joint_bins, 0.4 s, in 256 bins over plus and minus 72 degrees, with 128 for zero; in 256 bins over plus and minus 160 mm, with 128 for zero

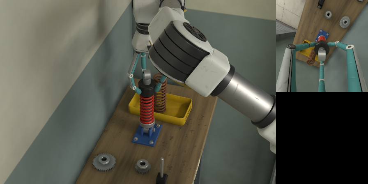R joints 136 -20 116 98 56 75 105, 596 -383 202, 0 0 -100, 99 16 0, 47, tips 0 -30 199, 25 15 199, -27 14 199. Torso joints 243. Base. Camera 59 599 1068, 39 -68 -62, -87 -49 -1

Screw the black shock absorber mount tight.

124 126 122 129 133 132 185 68 128 105 135 156 142 138 101 148 139 128 128 128 128
